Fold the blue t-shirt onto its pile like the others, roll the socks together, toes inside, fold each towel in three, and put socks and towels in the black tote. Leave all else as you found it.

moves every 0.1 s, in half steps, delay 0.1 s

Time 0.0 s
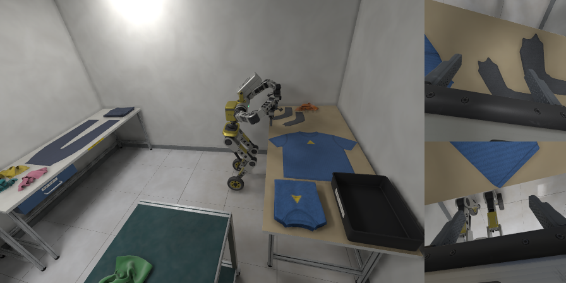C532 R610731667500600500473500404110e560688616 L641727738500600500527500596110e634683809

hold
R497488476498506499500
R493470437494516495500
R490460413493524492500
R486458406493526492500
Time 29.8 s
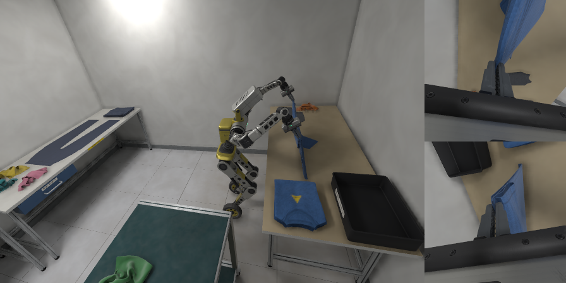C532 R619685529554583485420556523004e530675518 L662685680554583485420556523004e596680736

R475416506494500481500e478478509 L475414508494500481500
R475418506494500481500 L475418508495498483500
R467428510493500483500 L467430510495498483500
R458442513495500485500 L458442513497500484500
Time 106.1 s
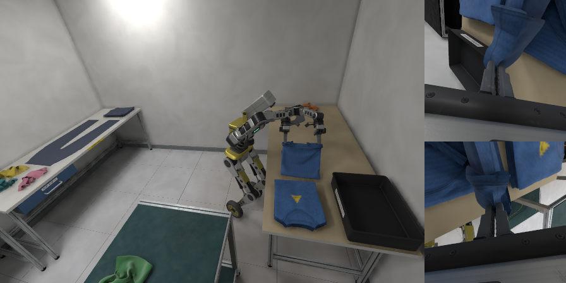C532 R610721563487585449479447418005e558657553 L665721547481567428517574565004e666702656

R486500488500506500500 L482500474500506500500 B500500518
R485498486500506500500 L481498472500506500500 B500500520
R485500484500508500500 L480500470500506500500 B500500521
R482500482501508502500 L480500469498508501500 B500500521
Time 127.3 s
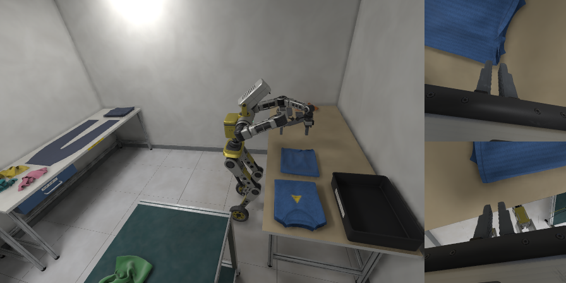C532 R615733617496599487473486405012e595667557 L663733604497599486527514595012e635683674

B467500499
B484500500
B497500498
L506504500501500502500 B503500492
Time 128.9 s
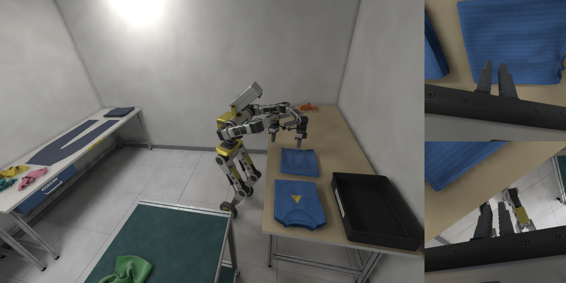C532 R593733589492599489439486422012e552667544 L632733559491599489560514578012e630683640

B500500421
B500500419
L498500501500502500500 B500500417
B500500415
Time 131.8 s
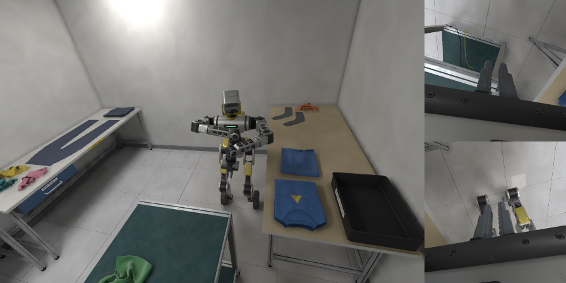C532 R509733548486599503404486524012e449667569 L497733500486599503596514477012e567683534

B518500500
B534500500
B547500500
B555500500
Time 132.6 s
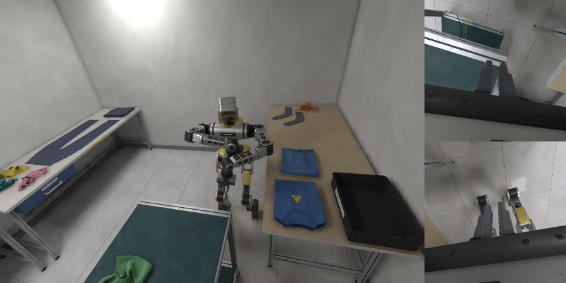C532 R500733515487599503404486524012e440667539 L488733467487599504596514477012e559683503

B529500500
B514500500
B503500503
B501500510
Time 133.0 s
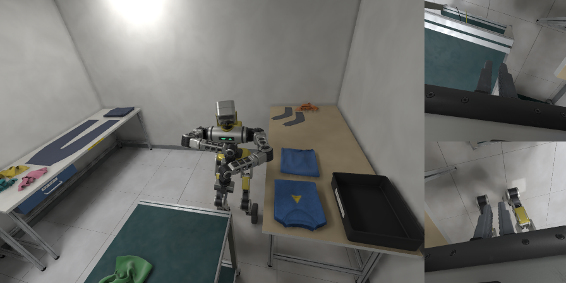C532 R497733504487599503404486524012e437667525 L485733456487599504596514477012e555683490

B504500520
L501502498 B508500530
B511500538
R502500499 L502500499 B513501546
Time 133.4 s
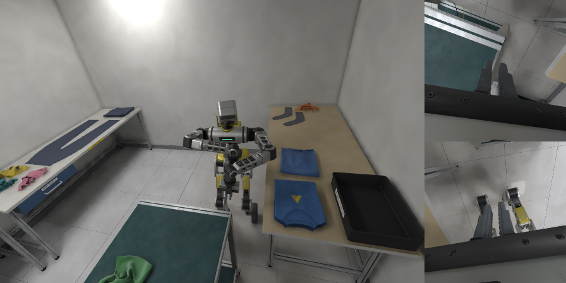C532 R502733502486599502402486517012e440667520 L494733453486599502598514483012e560683491

L502500499 B515501554
B517501561
L502500499 B518501567
B519501572
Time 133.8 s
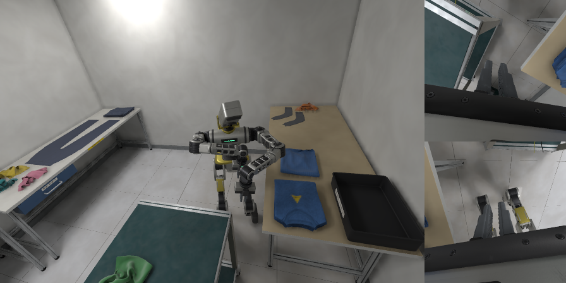C532 R516733496486599500401486500012e451667504 L516733446486599500599514500012e574683495

B520501576
B521502579
B521502581
R502500501 B521502582
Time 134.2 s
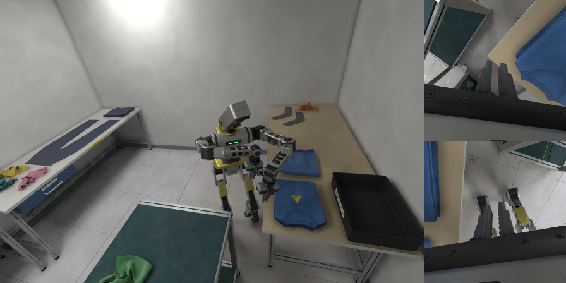C532 R536733492486599497404486478012e470667485 L548733443486599497596514523012e593683504

L501500502 B521501582
B521501580
B520501578
B519502574
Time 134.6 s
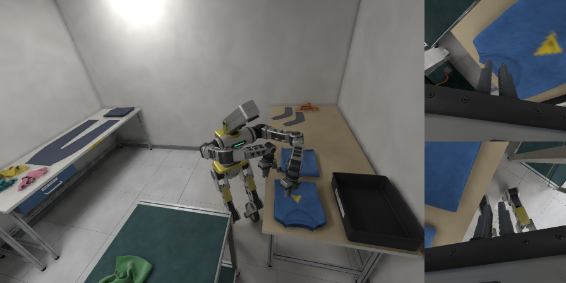C532 R558733493488599494412486455012e496667471 L581733449487599494588514545012e610683518

B518502569
B517501563
B515500557
R498500499 B513500550
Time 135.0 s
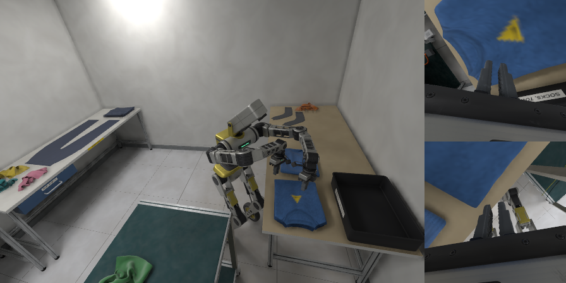C532 R576733498489599491423486438012e520667463 L607733459489599491577514562012e622683533

B511501542
L499500498 B509501533
B506500524
L498500499 B504500514
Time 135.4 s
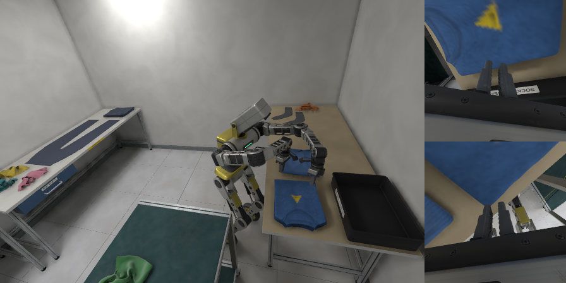C532 R585733502490599490431486429012e535667461 L621733467490599490569514571012e627683544

R498500499 L498498499
hold
hold
hold
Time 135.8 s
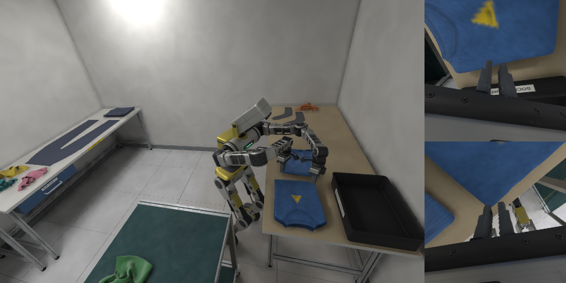C532 R586733502491599490432486428012e538667460 L622733468490599490568514572012e628683545

L500500500
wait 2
R511516522507492496530 L523516533507492496530
R522532544514482491500 L547534565514482491500
R525540553518478490500 L558542580518478490500
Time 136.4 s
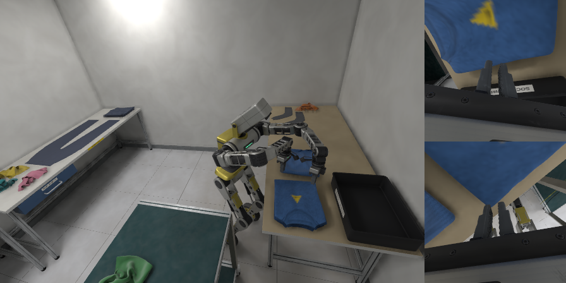C532 R587735504492599492433489427020e539668460 L624734470492599492567512574014e629683547

R525540553518478490500 L554540580518478490500
R522540552518478490500 L553538578518480490500
R525538553517480488500 L554540580518480490500
R525538553517480488500 L556540579520478490500
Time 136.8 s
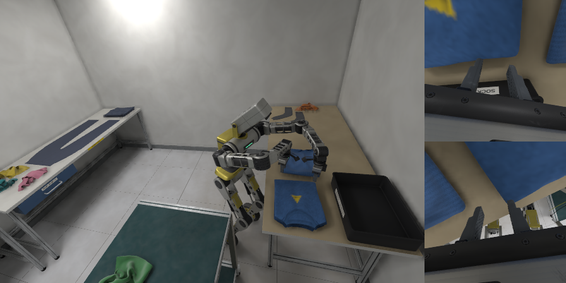C532 R592743515499600504446503416042e543676462 L636743488499600504554497584042e634685557

R524538551518478490500 L553538578520478490500
R524538551518478490500 L553538578517480488500
R524538551519480488500 L554538580517480488500e510504539
R522536552519480488500 L554538580518478490500
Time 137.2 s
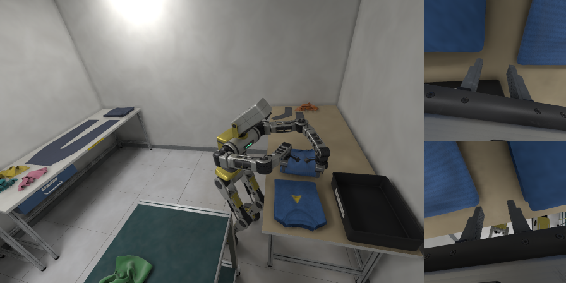C532 R597751527505598518461518410042e547685464 L647751505505598518540481590042e637688566

R521534548516480491500 L549534571516480491500
R514522531511488495500 L531522545511488495500
hold
hold
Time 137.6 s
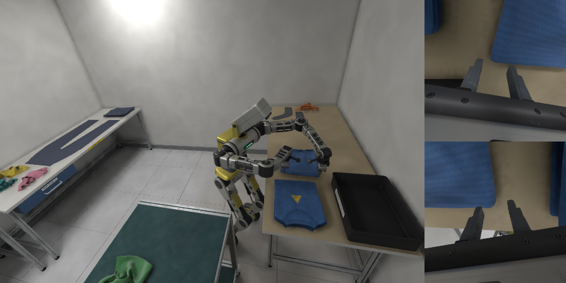C532 R601758536508595530474531408042e550694467 L657758519508595529526470592042e639689572

hold
L501500502
hold
R502510506500502500496 L501510504500502500495
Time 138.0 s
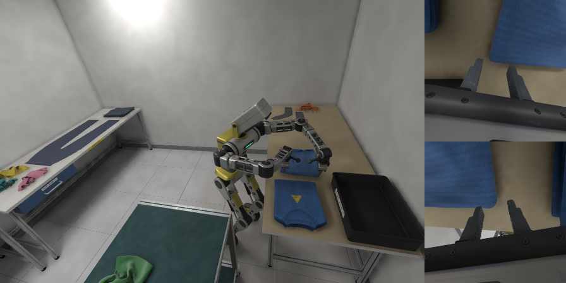C532 R601758536508595530474531409042e550694466 L657758519508595530526469592042e639689572

R505528517500504500500 L503528510500504500500
R508542527500506500500 L503544516500506500500
R511546530500506500500 L503546518500508500500
R509542522500506500500 L503540516500506500500
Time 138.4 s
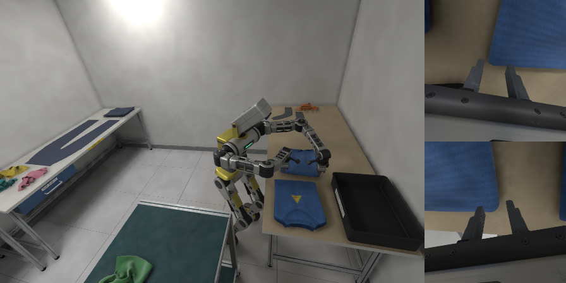C532 R602763539509595530472531409038e551697469 L657763521509595530528469591037e639692573

R505530511 L503530510
R502522506 L501524504
R501520502 L501520502
R501520502 L501520502
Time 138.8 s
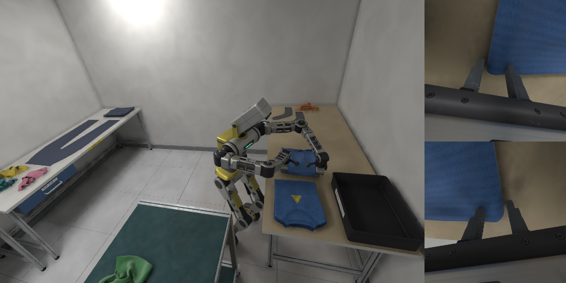C532 R604770543510595530469531410038e553701473 L658771524510595529530469590037e639695574

R501520504 L501520504
R501514504 L501514502
hold
L500502500
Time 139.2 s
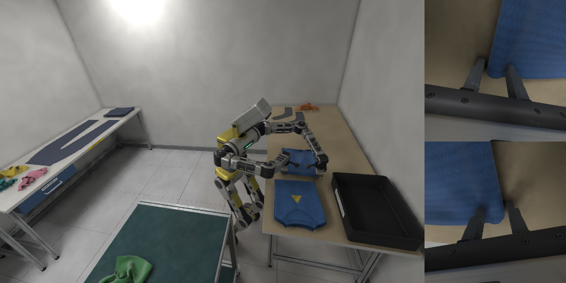C532 R604774543510595530469531410038e553703474 L658774524510595529530469590037e639696574

hold
R500502500
R500502500500500500462 L500500500500500500463
hold
hold
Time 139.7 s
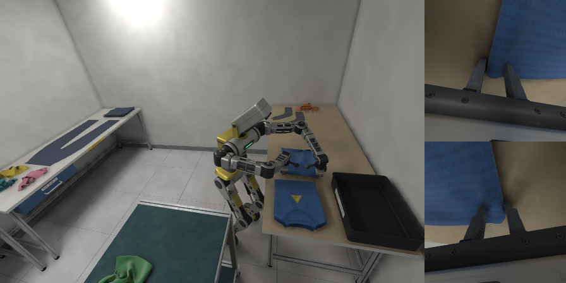C532 R604774543510595530469531410017e553703474 L658775524510595529530469590017e639697574

hold
R499508496
Re503492503
hold
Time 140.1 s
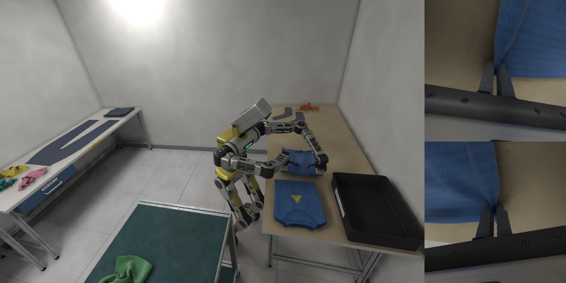C532 R604774544511595530470532410007e553703474 L658774524510595530530469590007e639696574

hold
hold
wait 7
R499494496495498504500 L499492498496498501500
R498482492491496505500 L499480496492496502500
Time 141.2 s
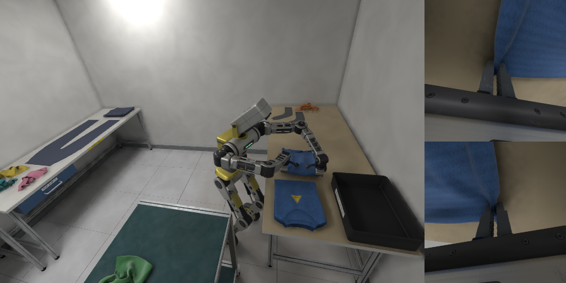C532 R604774544510595530470532410007e554701474 L658774524510595530530469590007e639697574

R498472494489496504500 L501472496490496503500
R498468494490496503500 L501468496490496503500
R499468496490494503500 L499466496490496503500
R498468494490494503500 L499466496490494503500e501480516
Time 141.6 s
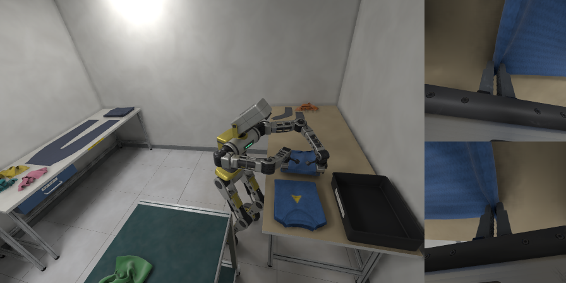C532 R603768542507597523472524407006e555697476 L658768523507597523528476593007e640694578

R496460489490498503500 L499460490489496504500
R497452482490500503500 L497454484485500505500
R495450478489500504500 L497450482483500505500
R495450478489500504500 L497450482481500506500
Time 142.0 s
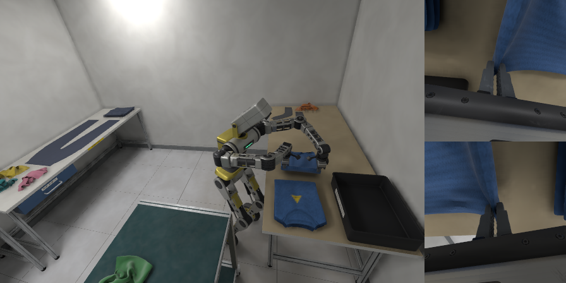C532 R603758539505599516473517405006e555690477 L657759521504599513527486595007e640690582

R495450478489500504500 L497450482481500506500
R496450480490500503500 L496450480481500506500
R496450480490500503500 L496448480483500505500
R495448478489500504500 L497448482483500505500
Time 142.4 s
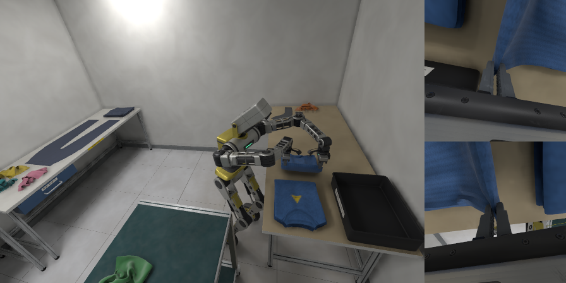C532 R602748535503600508473509404006e554683476 L656748517500600500527501596007e640688587

R495450478489500504500 L497448482481500506500
R495450478489500504500 L497450482481500506500
R495450476489500504500 L494450479483500505500
R492450473490500503500 L494450475483500505500
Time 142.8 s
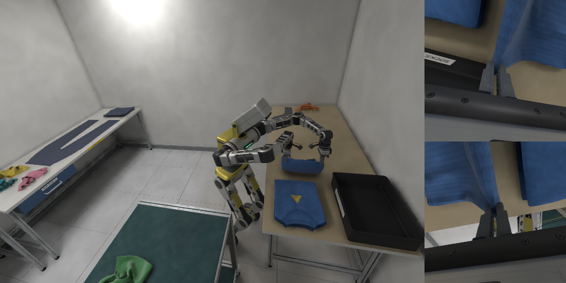C532 R601737530500600500473500404006e552676477 L656737513496599486527514595007e639686590

R491450471490500503500 L494452473483500505500
R493450471490500503500 L492452473483500505500e498486501
R494450473491500505500 L492450475483500505500e498482499
R492450473490500503500 L494450473483500505500
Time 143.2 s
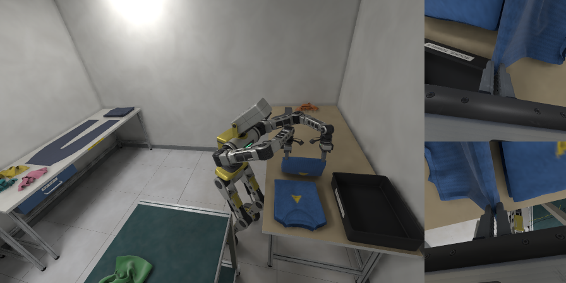C532 R599726524498600493473493404006e550670476 L654726507492596474526527593007e639683590

R491452471490500503500 L494450473483500505500
R491452471490500503500 L492450473483500505500
R494450473490500503500 L492450475482500503500
R494450473490500503500 L494450475482500503500
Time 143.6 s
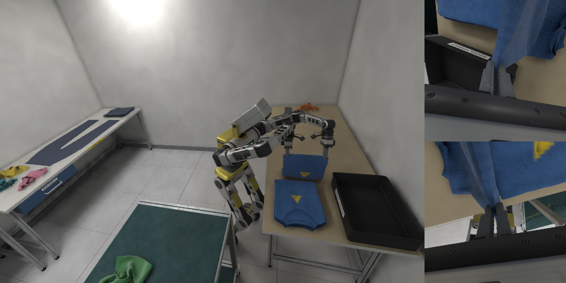C532 R598715518496599487473486405006e547664476 L653715502489592462525539589007e638681590

R493450471490500503500 L494448475483500505500
R493450471490500503500e480460510 L493450471483500505500
R490454467489500504500e474454510 L490454467485500505500
R486456462489500504500e471454507 L487456464485500505500
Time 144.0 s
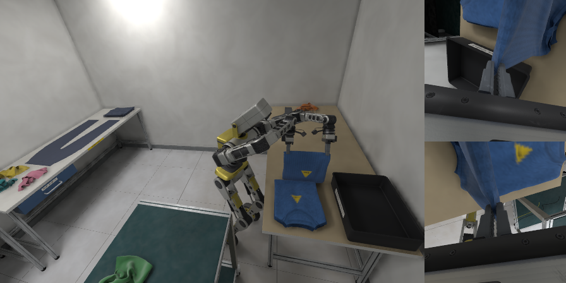C532 R596704512494598480474479406006e544658477 L651704496486586451524551583007e638679588

R485458459490500503500e470460505 L486458460485500505500
R485458459490500503500e469460507 L485458459485498505500
R486458460489500504500e469464509 L483458459485500505500
R485456459489500504500e473468506 L486456460482500503500
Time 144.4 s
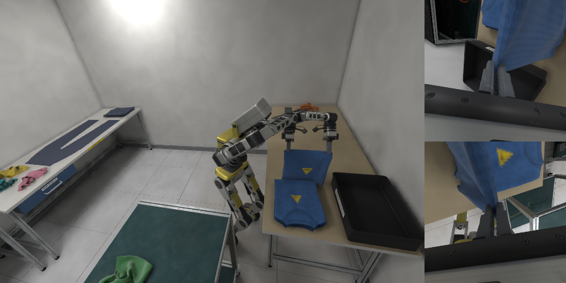C532 R593695503492596473474472408006e538649479 L648695487483580443521560577007e638677584

R485458459490500503500e471470509 L486456460482500503500
R485458459490500503500e474472510 L486456460485500505500
R484456461489500504500e476476510 L486458460485500505500
R486456460489500504500e475474514 L486458460485500505500
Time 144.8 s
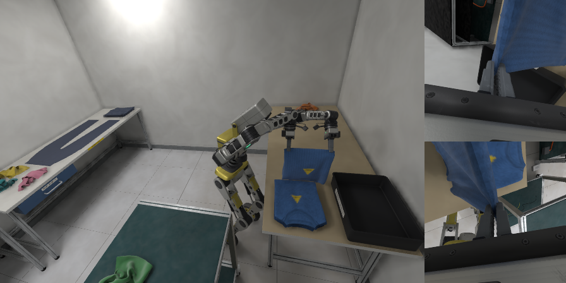C532 R590686494490594466475465410006e532642480 L645686479481573434520569570007e637676579

R486458460489500504500e477476513 L486458460485500505500
R483458459489500504500e480484504 L483458459482500503500
R479468452486500502500e479488494 L480468454484498503500
R473480447483502505500e476490489 L474480449489498504500
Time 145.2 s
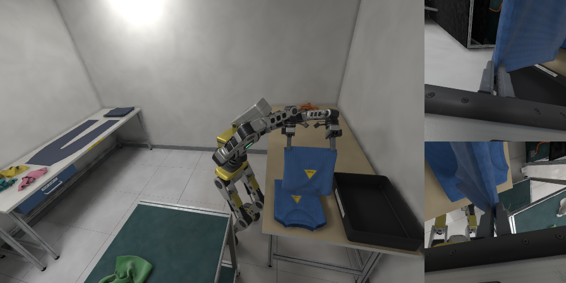C532 R587677485488590459476457413006e527638482 L642677470479564426518577561006e636674573

R471484446481500506500e471486494 L470484444489500504500
R469484447481500506500e466480504 L471484446489500504500
R469482447483500505500e465480502 L469482447489500504500
R469482447483500505500e469486495 L469480447489500504500
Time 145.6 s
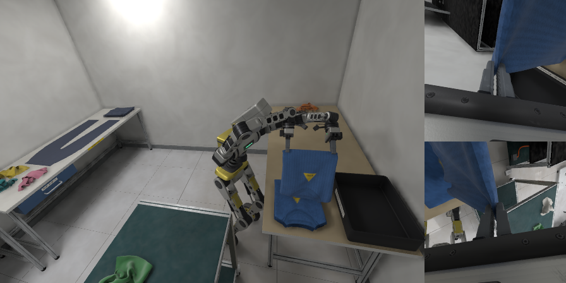C532 R580674473485584447478445420006e521634481 L636673458478558421515582556006e634673566

R471484446481500506500e472490490 L469484447489500504500
R471484446481500506500e474492491 L471484446487500504500
R469482447481500506500 L472484448486500502500
R471484452483500505500 L472484450488500502500
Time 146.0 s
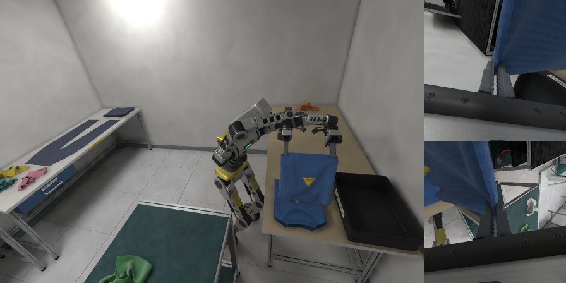C532 R574670462482575437480434427006e515632479 L629670446476550417513587548006e631672558

R482490470489500504500 L482490468
hold
hold
hold
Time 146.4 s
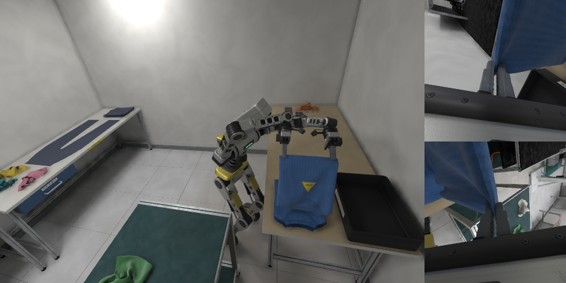C532 R571668456481571432481429432006e511631477 L626668441476547415513588545006e629672552

hold
hold
hold
hold
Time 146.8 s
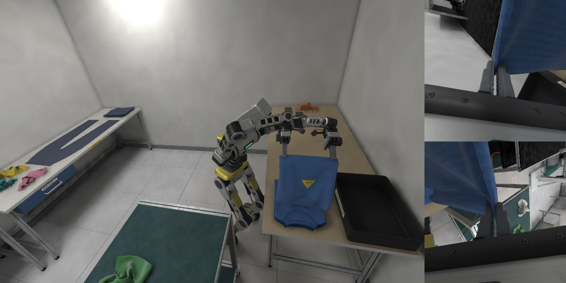C532 R571668456481571432481429432006e511631478 L626668441476547415513588545006e629672553

hold
hold
hold
hold
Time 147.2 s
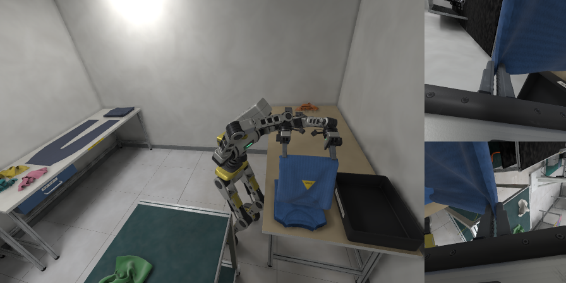C532 R571668456481571432481429432006e511631478 L626668441476547415513588545006e629672553

hold
hold
hold
hold
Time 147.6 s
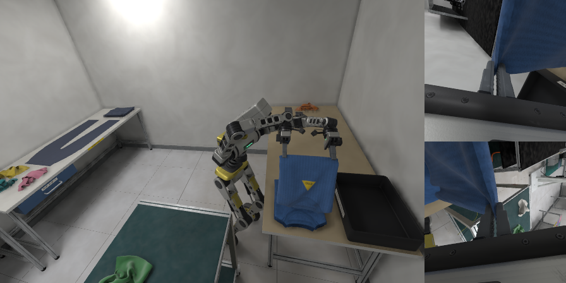C532 R571668456481571432481429432006e511631478 L626668441476547415513588545006e629672553

hold
hold
hold
hold
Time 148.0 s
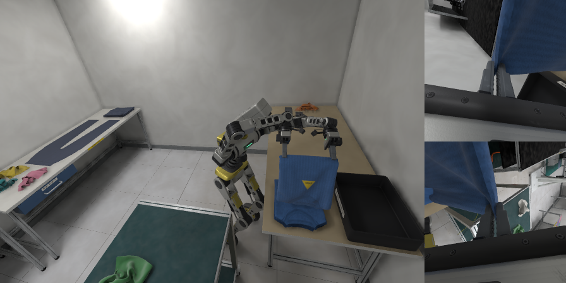C532 R571668456481571432481429432006e511631478 L626668441476547415513588545006e629672553

hold
hold
hold
hold
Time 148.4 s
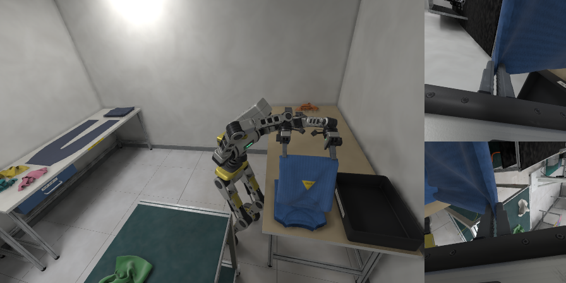C532 R571668456481571432481429432006e511631478 L626668441476547415513588545006e629672553

hold
hold
hold
hold
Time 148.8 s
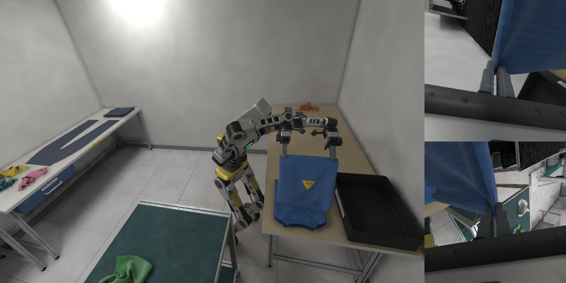C532 R571668456481571432481429432006e511631478 L626668441476547415513588545006e629672553

hold
hold
hold
hold
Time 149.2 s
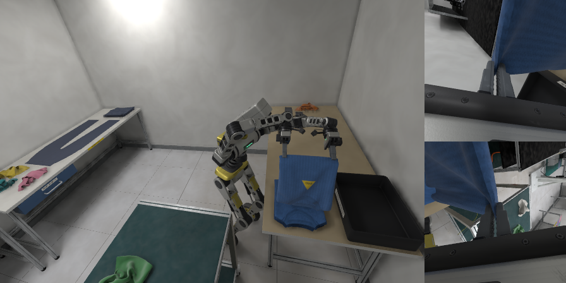C532 R571668456481571432481429432006e511631478 L626668441476547415513588545006e629672553

hold
hold
R493500483496500501500 L493500483497500503500
R484500467492500502500 L486500469494500502500
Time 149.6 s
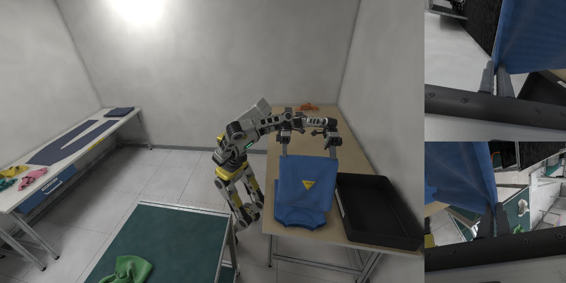C532 R571668456481570432482429432006e511631478 L626668441476547415513588545006e629672553

R479502460490500503500 L481502460492500502500
R482500462490500501500 L482500462490498503500
R483500464490500501500 L483500464490498503500
R482500462490500503500 L482500462492500502500
